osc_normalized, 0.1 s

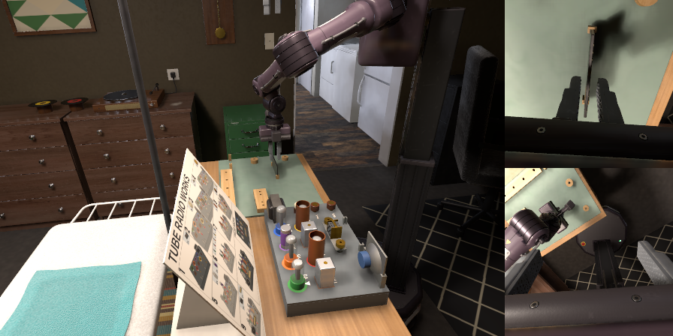R 436 88 574, 0 0 -100, 0 -100 0, 110. L 390 221 77, 0 0 -100, -88 -47 0, 18. Base. Camera 41 1250 595, 35 -81 -46, -93 -37 -5

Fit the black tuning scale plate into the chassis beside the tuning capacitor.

[0.000, 0.000, 0.000, 0.000, 0.000, 0.000, -1.00, 0.001, 0.001, -0.041, 0.000, 0.000, 0.000, 0.67, 0.000, 0.000, 0.000]
